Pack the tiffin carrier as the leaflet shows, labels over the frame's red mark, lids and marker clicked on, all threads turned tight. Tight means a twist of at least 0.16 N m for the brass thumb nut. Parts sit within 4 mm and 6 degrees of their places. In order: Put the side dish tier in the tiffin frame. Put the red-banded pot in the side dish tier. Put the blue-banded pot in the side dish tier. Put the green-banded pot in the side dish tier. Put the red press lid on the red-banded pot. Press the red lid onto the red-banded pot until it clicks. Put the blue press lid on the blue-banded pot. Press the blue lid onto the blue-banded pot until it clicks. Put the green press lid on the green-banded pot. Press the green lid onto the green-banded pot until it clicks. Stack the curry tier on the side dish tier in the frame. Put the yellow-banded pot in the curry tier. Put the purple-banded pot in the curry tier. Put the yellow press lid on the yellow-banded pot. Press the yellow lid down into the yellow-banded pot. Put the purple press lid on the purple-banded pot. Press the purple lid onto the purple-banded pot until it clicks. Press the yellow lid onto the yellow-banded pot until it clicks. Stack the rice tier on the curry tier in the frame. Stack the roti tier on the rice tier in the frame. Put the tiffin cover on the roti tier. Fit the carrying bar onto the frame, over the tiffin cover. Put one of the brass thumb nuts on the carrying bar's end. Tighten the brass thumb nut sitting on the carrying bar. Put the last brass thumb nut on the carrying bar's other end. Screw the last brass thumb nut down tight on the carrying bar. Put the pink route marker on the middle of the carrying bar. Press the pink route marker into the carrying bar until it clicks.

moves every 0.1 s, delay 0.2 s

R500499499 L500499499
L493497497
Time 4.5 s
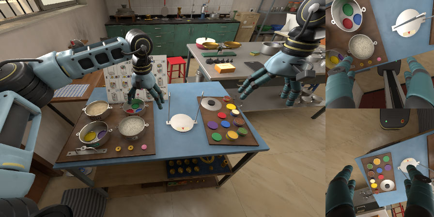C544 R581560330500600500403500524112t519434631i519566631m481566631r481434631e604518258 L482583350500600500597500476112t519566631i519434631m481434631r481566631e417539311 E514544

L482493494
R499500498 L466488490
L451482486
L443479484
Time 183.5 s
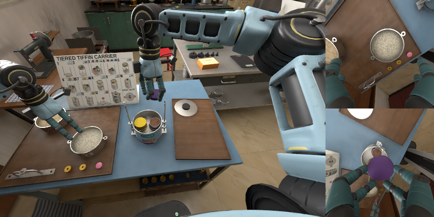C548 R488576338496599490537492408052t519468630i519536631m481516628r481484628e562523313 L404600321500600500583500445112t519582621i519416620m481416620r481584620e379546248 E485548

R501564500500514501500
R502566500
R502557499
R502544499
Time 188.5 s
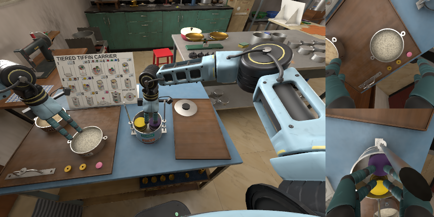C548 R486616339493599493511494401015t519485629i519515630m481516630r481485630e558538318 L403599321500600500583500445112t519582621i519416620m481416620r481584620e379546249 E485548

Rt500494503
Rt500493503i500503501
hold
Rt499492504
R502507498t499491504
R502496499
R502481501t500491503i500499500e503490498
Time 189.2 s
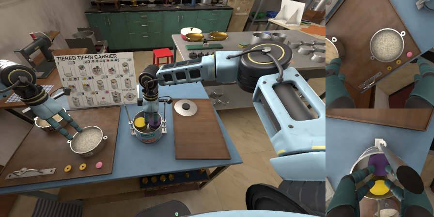C548 R486615340493600493511494401019t519484630i519519631m481518631r481481631e558538318 L403599321500600500583500445112t519582621i519416620m481416620r481584620e379546249 E485548

R502458503t500492502
R502436503t500500499
R502424500t500505498
R502421499499499500500t500502498i500503499m500504500r500496500
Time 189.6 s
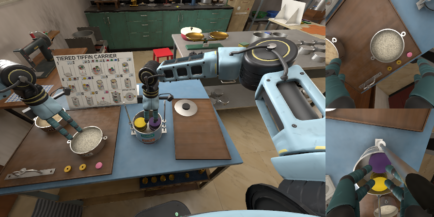C548 R486610339493599492511493401028t518475633i519520631m481518631r481481631e559535316 L404600321500600499583500445112t519582621i519416620m481416620r481584620e379546248 E485548

R501436500499489500500t500488499i500515500m500516501r500484500
R501458500499475500500t500482500i500520500m500520500r500480500
R501477500500463500500i500516500m500516500
R501486499500456500500
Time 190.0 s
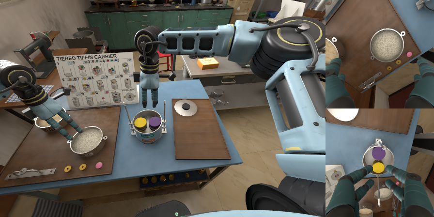C548 R486584340492599492515493401032t518475631i519523631m481523631r481477631e561526314 L403599321500600500583500445112t519582621i519416620m481416620r481584620e379546248 E485548

R500489499501454500500
R499490498500454500500
R497492498500454501500e485500500
R496492498500453501500
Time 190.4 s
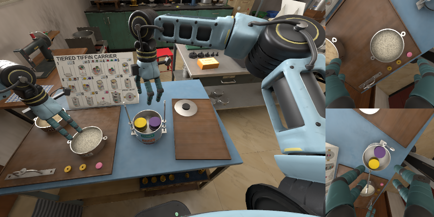C548 R486577340497599489559493420061t518461631i519538631m481538631r481461631e558526314 L404600321500600500583500445112t519582621i519416620m481416620r481584620e379546248 E485548

R495494498501453501500
R494495497501453501500
R493497497501454501500
R492499497501454501500
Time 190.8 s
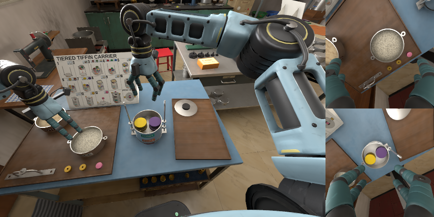C548 R485575340503599489593493465062t518461631i519539631m481539631r481461631e553526314 L404599321500600500583500445112t519582621i519416620m481416620r481584620e379546248 E485548

R492500496501454501500
R492501496501453500500
R493502496501453501500
R494504497500453501500
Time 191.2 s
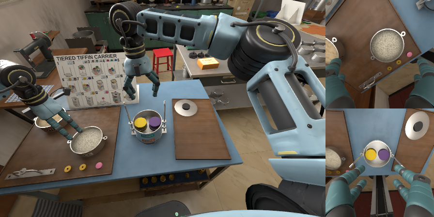C548 R482574339507599493598494520062t518461631i519539631m481539631r481461631e549527314 L404599321500600500583500445112t519582621i519416620m481416620r481584620e379546248 E485548

R496506498500454501500
R497508498500454501500
R499508498501454501500
R500508498501453501500e504504502
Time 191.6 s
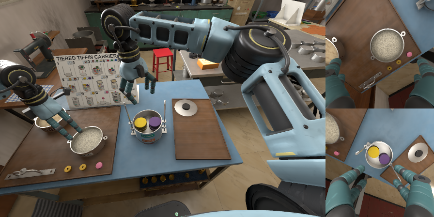C548 R480575338510600497576494565062t518461631i519539631m481539631r481461631e546529314 L404599321500600500583500445112t519582621i519416620m481416620r481584620e379546248 E485548

R501509498501453501500e506503502
R502510498500454501500
R502526499500465501500
R501546499500479501500
